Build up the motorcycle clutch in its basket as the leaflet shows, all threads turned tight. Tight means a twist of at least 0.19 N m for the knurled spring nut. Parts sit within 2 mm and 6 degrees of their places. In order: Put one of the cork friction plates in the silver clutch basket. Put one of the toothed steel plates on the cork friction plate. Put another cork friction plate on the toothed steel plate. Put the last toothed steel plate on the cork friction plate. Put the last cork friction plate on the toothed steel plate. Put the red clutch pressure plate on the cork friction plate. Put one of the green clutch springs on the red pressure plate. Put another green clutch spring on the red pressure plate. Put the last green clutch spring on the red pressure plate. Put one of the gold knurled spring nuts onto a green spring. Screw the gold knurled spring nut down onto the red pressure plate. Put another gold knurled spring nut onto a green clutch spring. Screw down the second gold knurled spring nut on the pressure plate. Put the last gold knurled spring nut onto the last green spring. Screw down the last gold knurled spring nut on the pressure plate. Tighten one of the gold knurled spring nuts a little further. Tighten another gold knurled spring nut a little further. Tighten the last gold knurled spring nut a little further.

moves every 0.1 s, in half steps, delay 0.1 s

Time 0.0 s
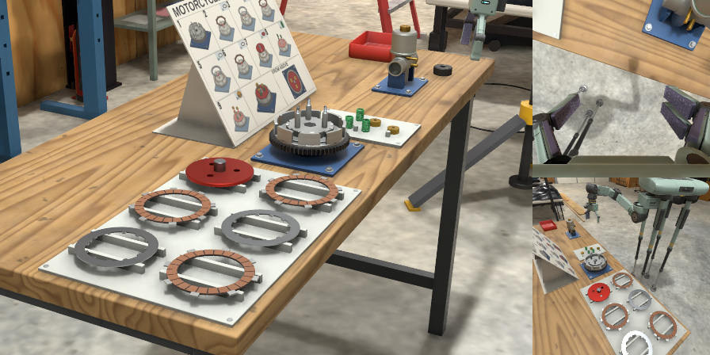C524 R617627718491600501514500599120e710588714

hold
B500502500
B500506500
B499513500
B499520500
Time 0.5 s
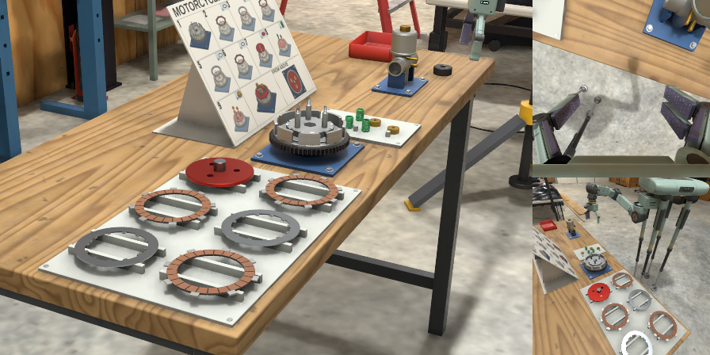C524 R616627717491600501514500599120e709588713

B499527500
B499531500
B498536500
B498539500
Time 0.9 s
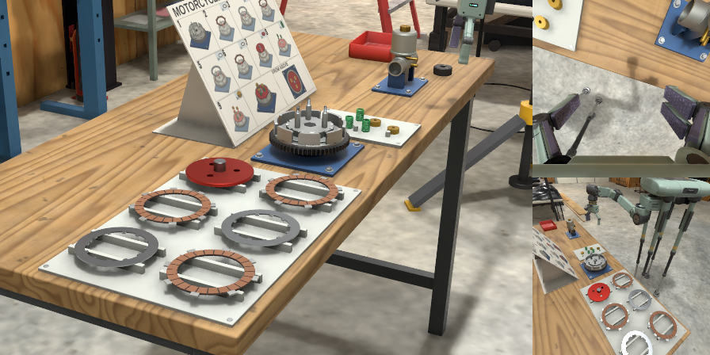C524 R607627710491600501514500599120e702588706

B498542500
B498543500
B498543500
B498542500
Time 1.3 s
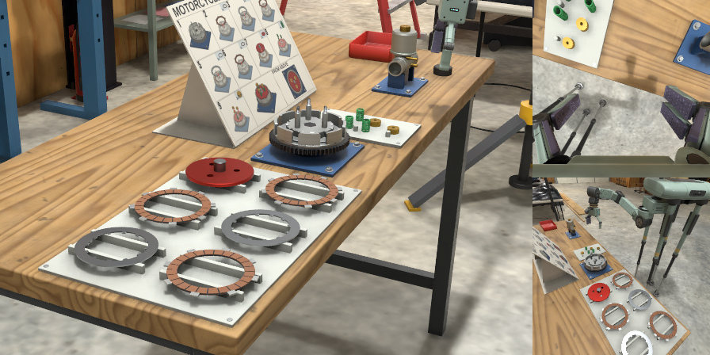C524 R595627698491600501514500599120e689588695

B498540500
B498537501
B499533500
B499528500
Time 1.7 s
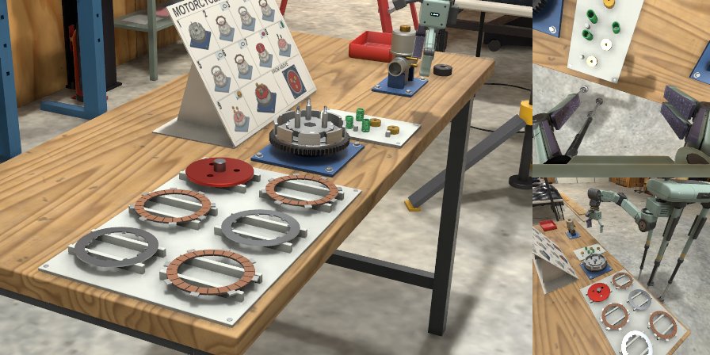C524 R583627686491600501514500599120e677588683

B499522500
B499515500
B500509500
hold
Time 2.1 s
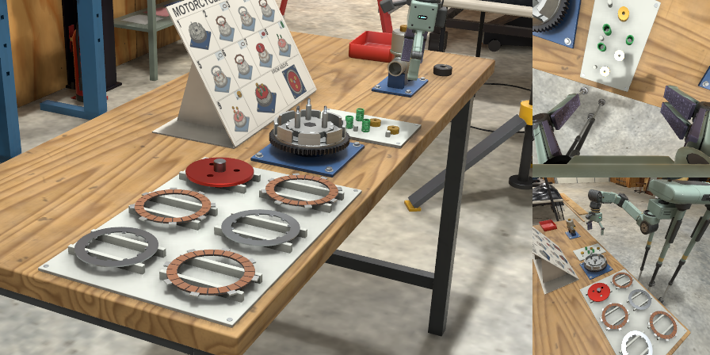C524 R577627680491600501514500599120e670588676

hold
hold
hold
hold
R492486488502502502460
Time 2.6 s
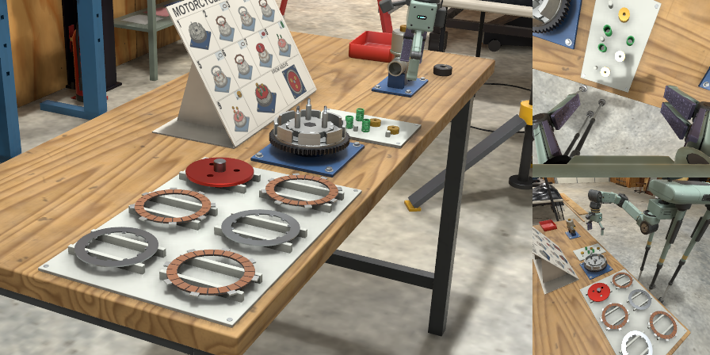C524 R577627680491600501514500599120e670588676

R483472471504506504460
R468474447506510508460
R455486426508514512460
R447496414509516514460
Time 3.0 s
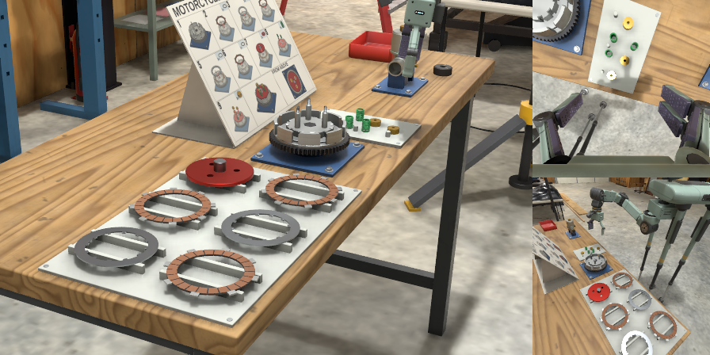C524 R573623675488599504518498598111e668585675

R445498410509516514460e456484506
R445500410509516516460e443496514
R443500410507516516460e431502518
R445500410507516516460e423496513
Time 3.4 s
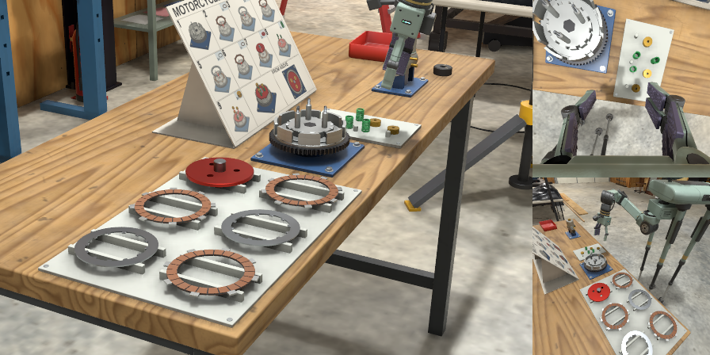C524 R562623657479597513530494595075e659581676

R447500412507516518461e412502511
R445500410507518518500e400500506
R445500410507516518500e386504502
R445500410505516518500e384492488
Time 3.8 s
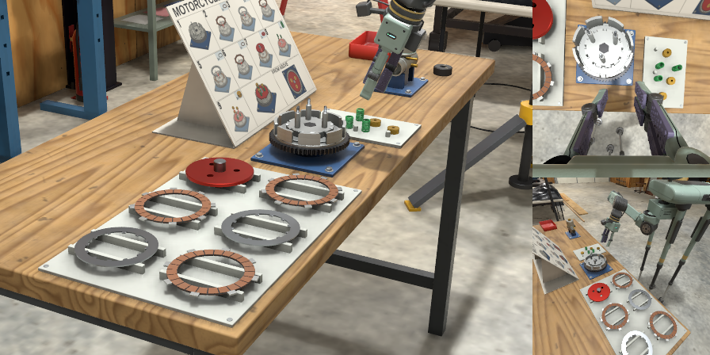C524 R551623638470593522542492591039e641580678

R445498410505516518500e381492480
R445500410505516518500e383480464
R445504410505514520500e381488458
R447516414505514520500e384496452
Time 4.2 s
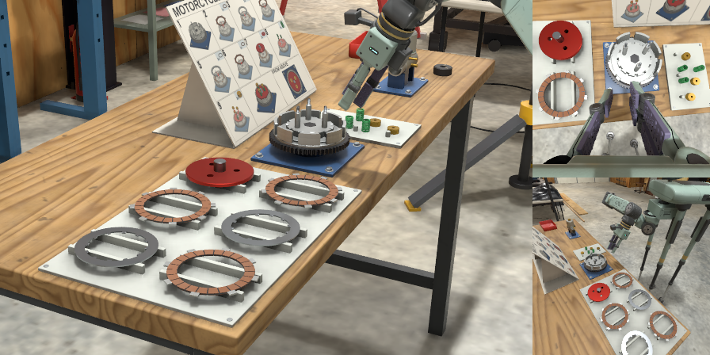C524 R540622619462587530553494585027e616578674

R451532420503514518500e394498446
R462554437503510514500e418498451
R474566455504506512500e439506464
R485566475502504508500
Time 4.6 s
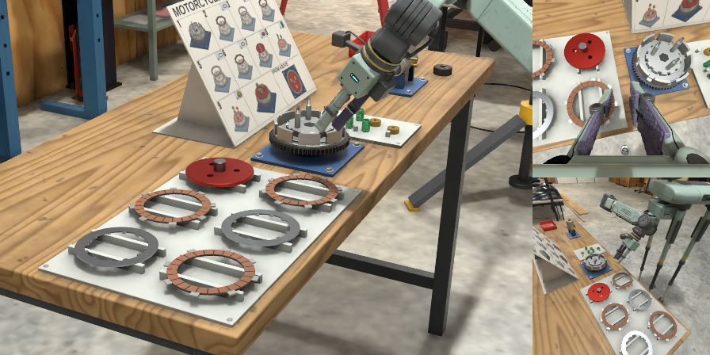C524 R530629603454581537561498579027e594577663

R494550490
R500528498
hold
hold
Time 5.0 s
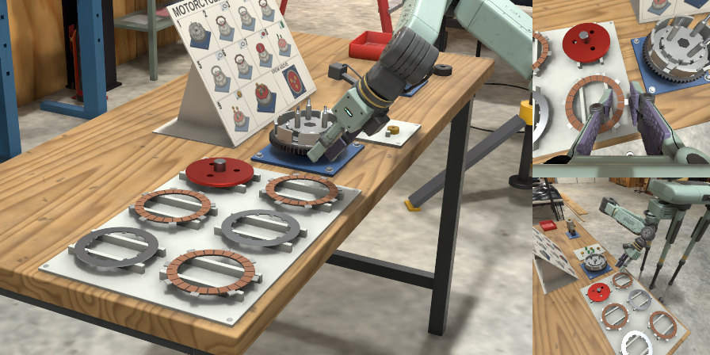C524 R528639599452579539562500578027e588579660

hold
R500516502
R502532504
R504538504
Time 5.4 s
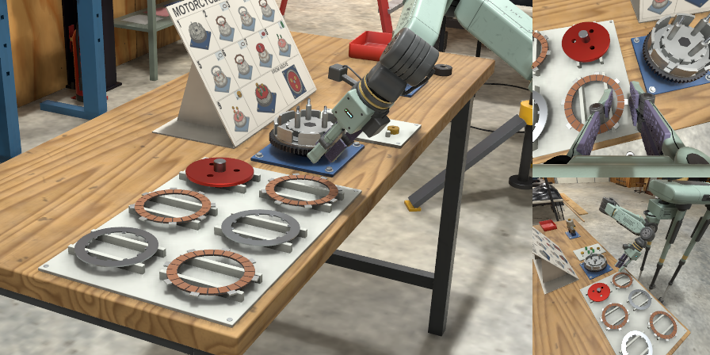C524 R528640600452579538562500578027e588580660

R502532502
R502528500
R500526500
R502516502
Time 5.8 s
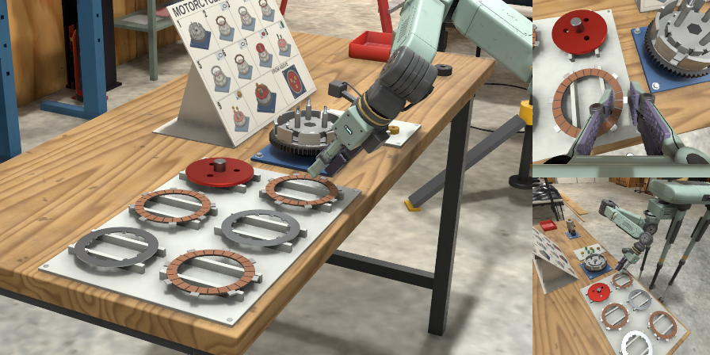C524 R528648600452579538562500578027e587583661

R502508502
hold
R500504500
R500504500500498500473
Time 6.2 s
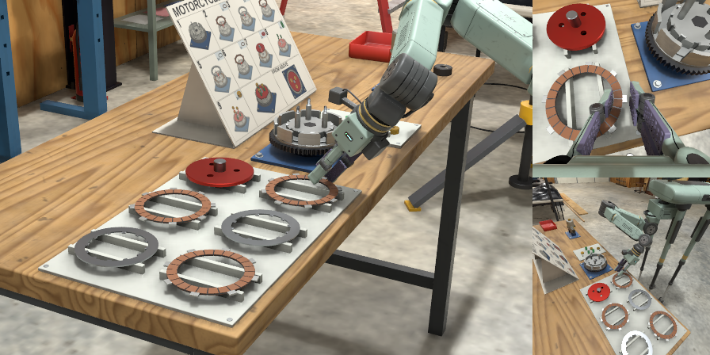C524 R528650601452579538562500578027e586584661

hold
hold
hold
hold
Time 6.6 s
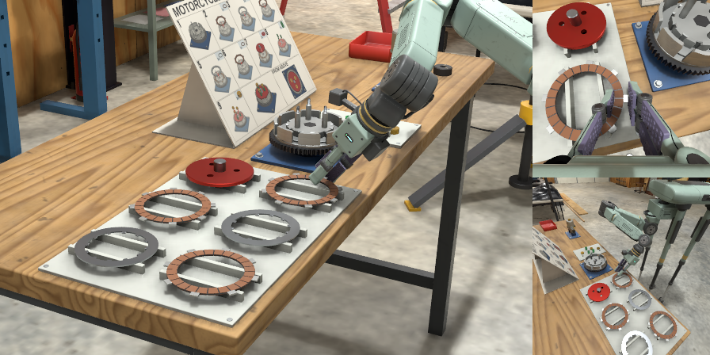C524 R528650601452579538562500579022e586584661

hold
hold
hold
R500476500
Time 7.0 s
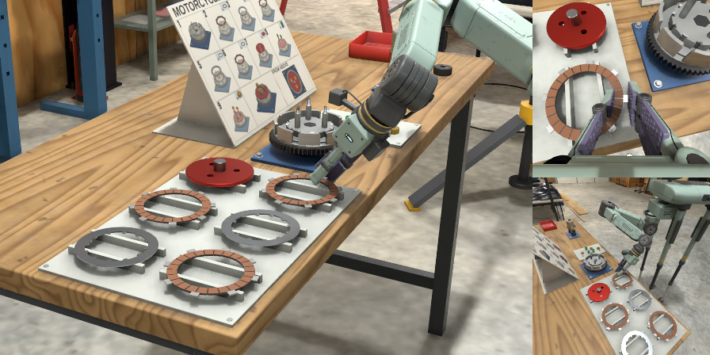C524 R528650601452579538562500579021e586584661

R500450500
R500424504
R500412510
R501408532500498500500
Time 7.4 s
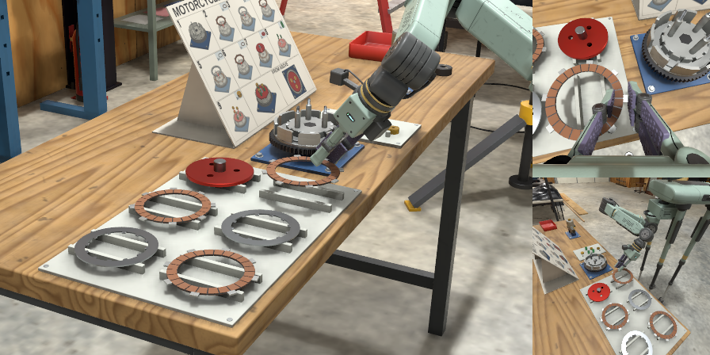C524 R528639601452579538561500579021e589580661

R504420554500494500500
R503444582500492502500
R505470598500490500500
R504490606500488500500
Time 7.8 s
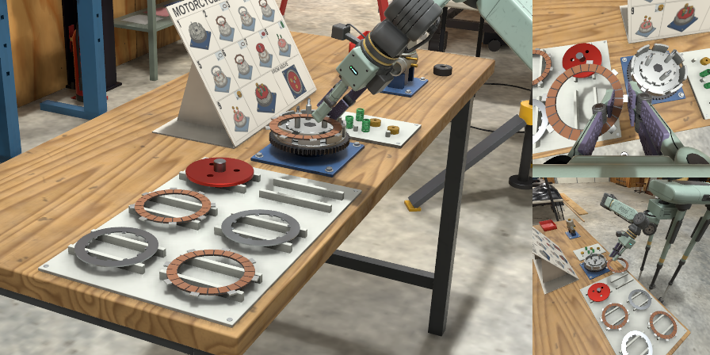C524 R529625613450579535558500581021e603577668

R506500608500488500500
R506504606502488502500
R506504606502488502500
R504502602500490500500
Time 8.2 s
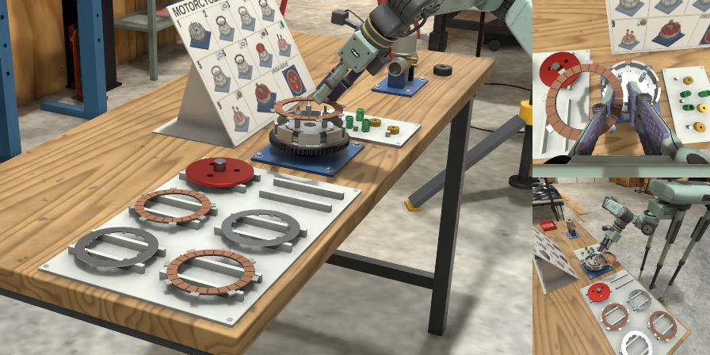C524 R530625636447579531550500586021e624587679

R505502594500490500500e569550518
R505502578500492500500
R504502554502494500500
R501500530
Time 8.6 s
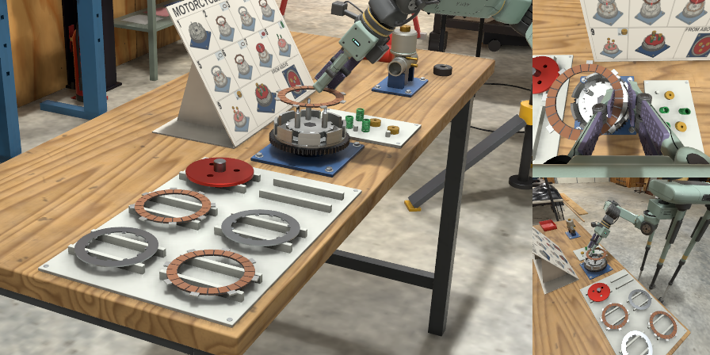C524 R531625654445579527544500590021e639597684

hold
hold
hold
R500522500
R500544500500498500500
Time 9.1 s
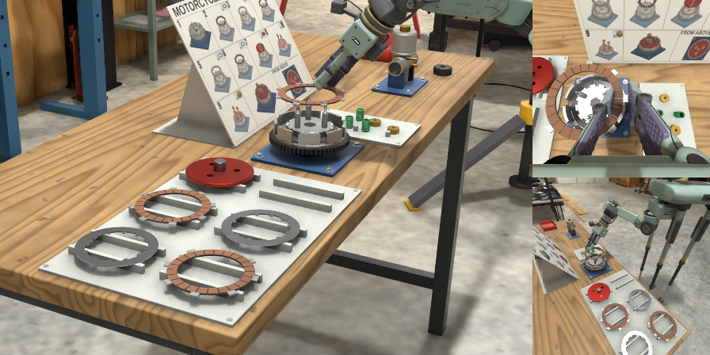C524 R531625656445579527544499590021e641598684

R500552502
R502546502
R502534500
R500524498
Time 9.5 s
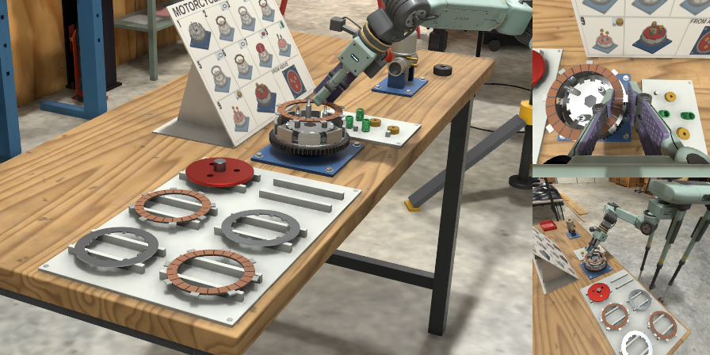C524 R531634656445579527543499590021e642602685

R500516498
R500516498500500500510
R500510500500500500505
hold
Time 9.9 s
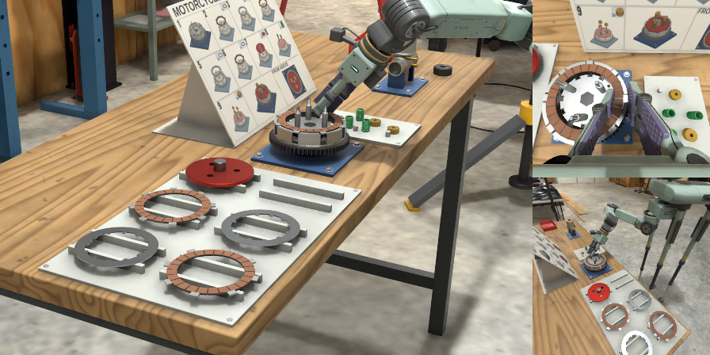C524 R531639656445579527543499590022e642604685

hold
hold
hold
R500476500
R500452498500500500494
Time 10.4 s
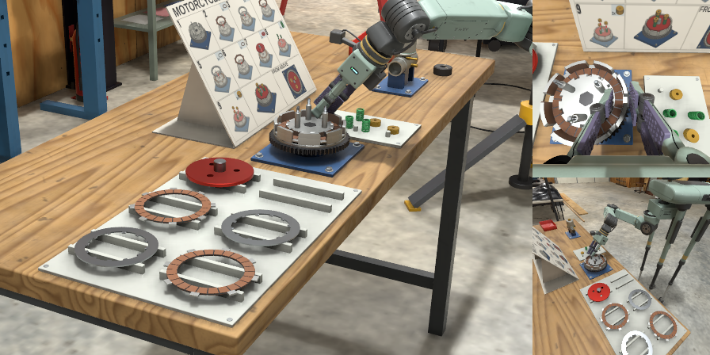C524 R531639656445579527543499590026e642605685

R497432484
R491426464500502500500
R484448431500504500500
R479474409500506500500
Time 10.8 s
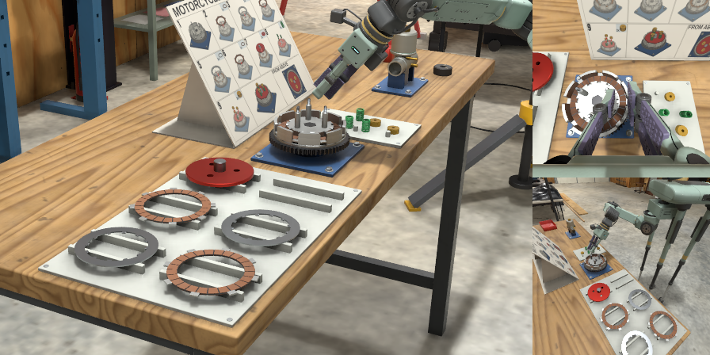C524 R531627653445579527543499590020e639597684

R476494397500508500500
R474498393500508500500
R476500393500508502500
R476500395500506502500
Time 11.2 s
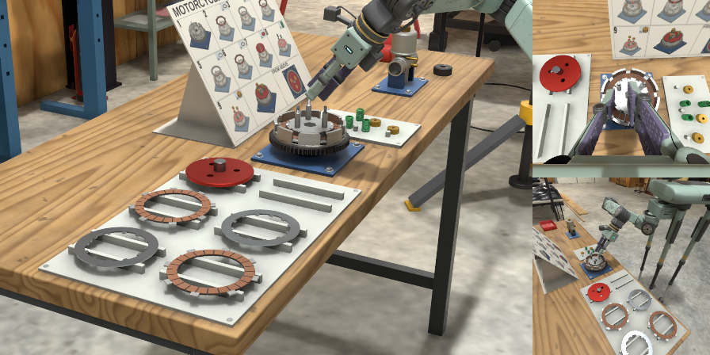C524 R526623633446579530548499588020e621587679

R476502395500506500500
R476500395500506500500
R476500397500508502500e400478434
R476498397500506502500e392508432
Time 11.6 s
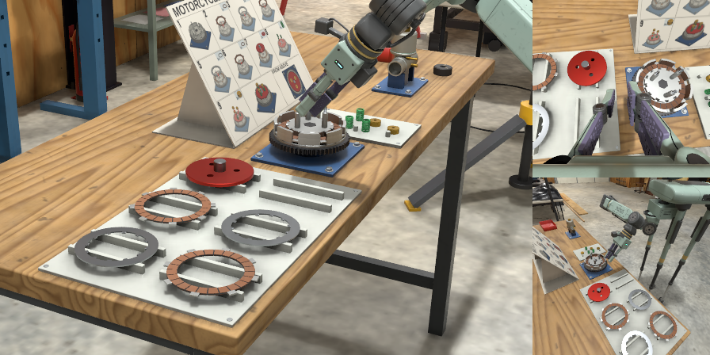C524 R521624611448578533552499585020e600578668

R476500397500506502500e397512426
R476502397500506500500e411498417
R476502395500506502500e421488407
R478508397500506502500
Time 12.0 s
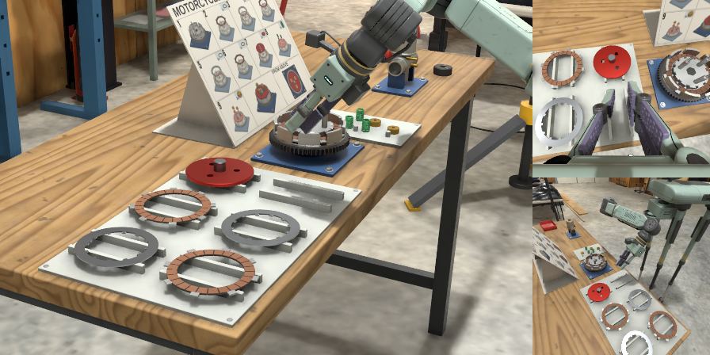C524 R516624590449578536557500582020e580578652

R477526403500506502500
R479546411500506500500
R484568433500504500500
R491578460498502502500
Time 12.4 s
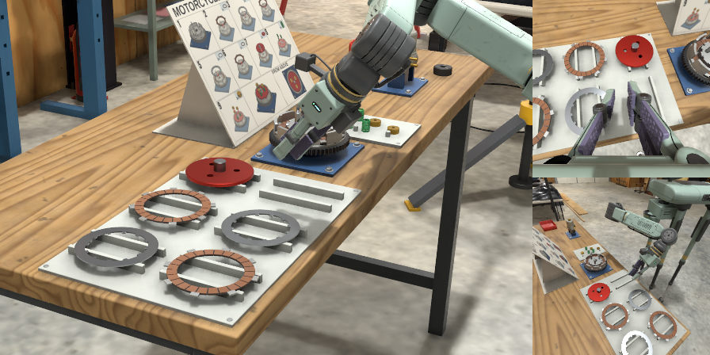C524 R511629570450577539561499579020e566578633

R497572482498502502500e483522481
R498556492e490512490
R500530498
hold
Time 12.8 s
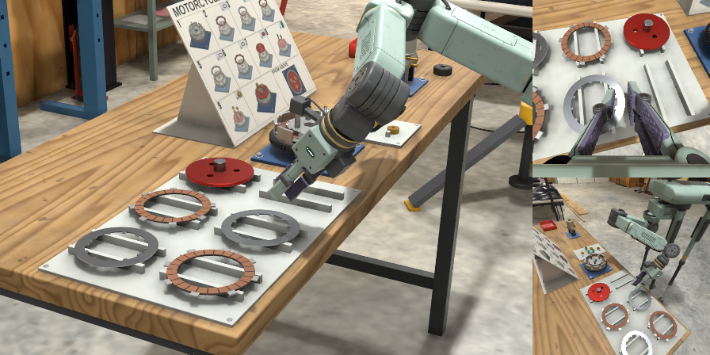C524 R510643564450577540562500578020e561583627

hold
hold
R500512500
R500524500500498500500
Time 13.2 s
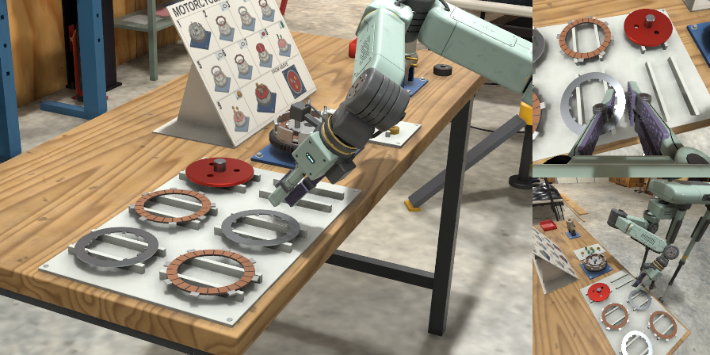C524 R510644564450577539562500578020e561584627

R500528500
R500522500
R502514502
R502506502
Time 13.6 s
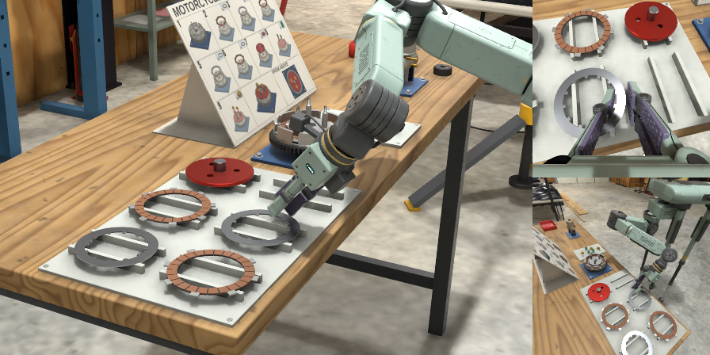C524 R510649564450577539561500579020e560586627

R502504502
R500506502
R500504502500500500480
R500502500
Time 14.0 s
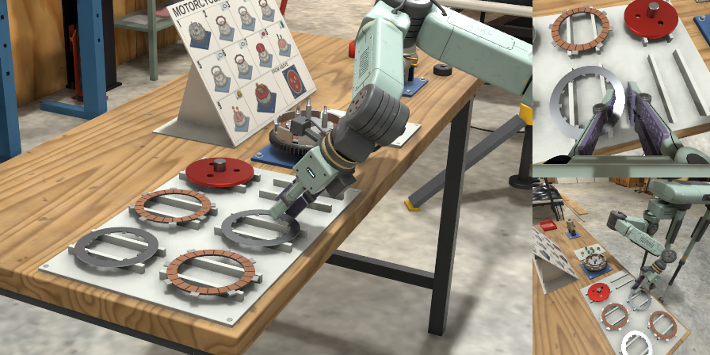C524 R510650564450577539561500579020e560586627

hold
hold
hold
hold
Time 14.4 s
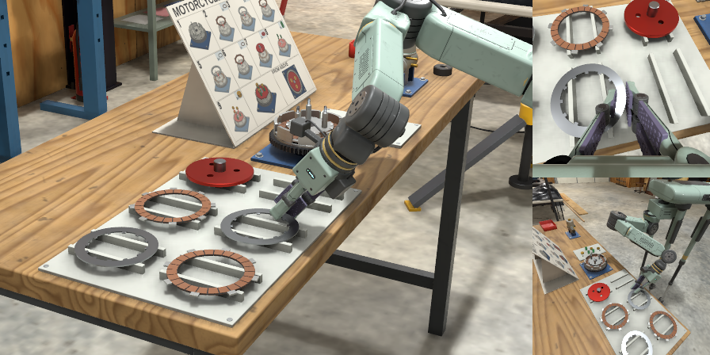C524 R510650564450577539561500579014e560587627

hold
hold
R500476500
R500448500
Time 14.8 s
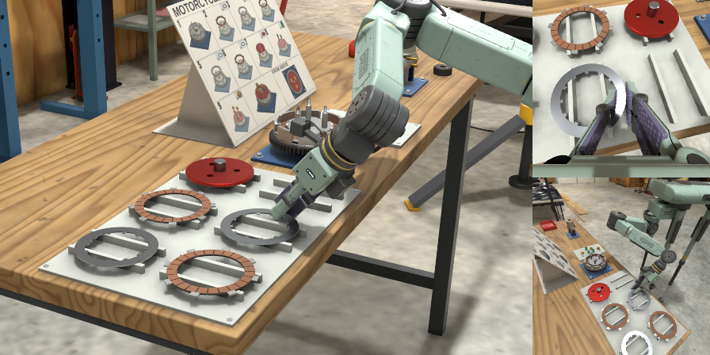C524 R510650564450577539561500579013e560587627

R500420504
R504406512
R509406534500502500500
R516418557
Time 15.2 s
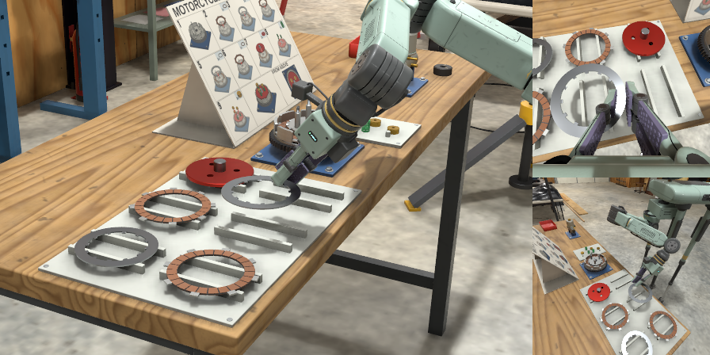C524 R511634566450577539561500579013e563580629

R521446581500502500500
R525470597500504500500
R526490607
R528500607502504500500
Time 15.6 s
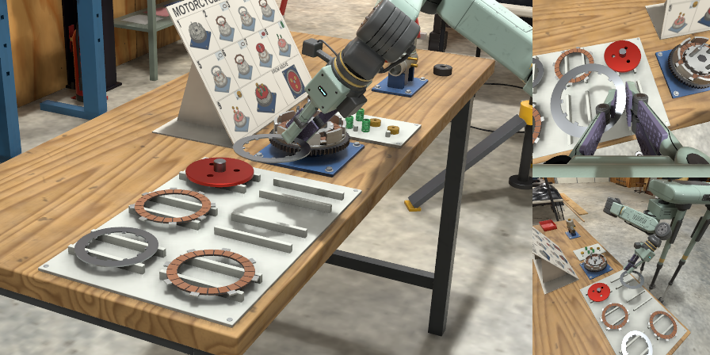C524 R515624583450578539563501578013e574574642

R528502605
R528502605
R526502605500504500500e579524575
R528502605
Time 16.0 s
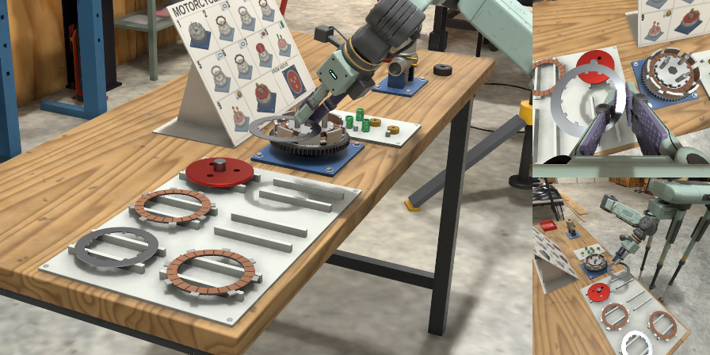C524 R521624605451577540564500577013e590576659

R528502607500504500500
R528502607
R528502605500502500500
R528500605500504500500
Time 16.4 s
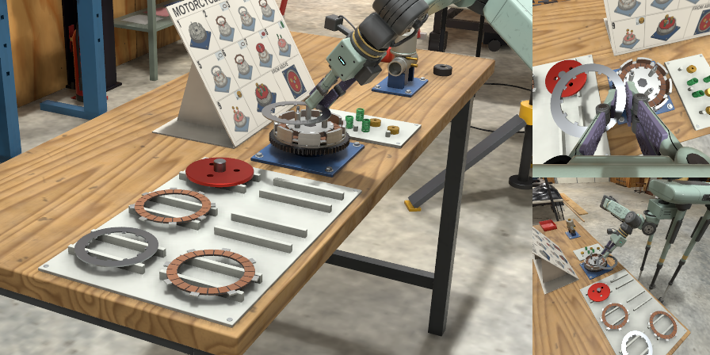C524 R527625627452577541565501576013e608582673

R526500601
R525500593
R519500575502502500500
R516500555
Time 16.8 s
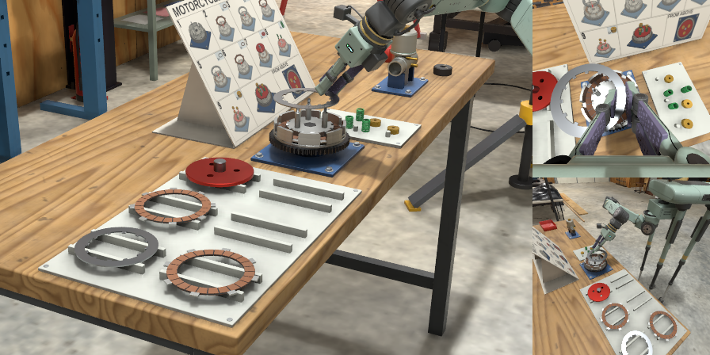C524 R532625647452578541566501575013e627588680

R509500530
hold
hold
hold
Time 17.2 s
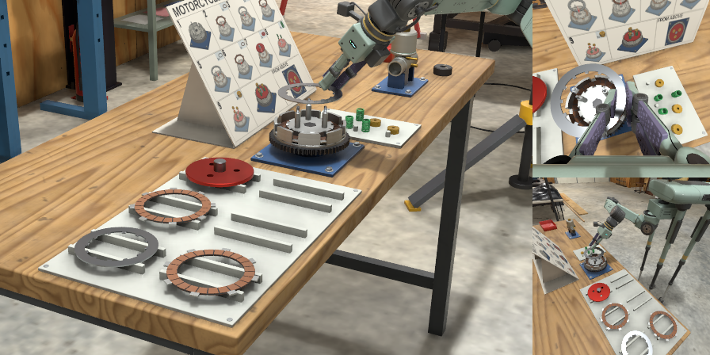C524 R534625653453577542567500574013e634590682

R498514496508494492500
R496530496519486485500
R492538494525488481500
R494536492523494483500
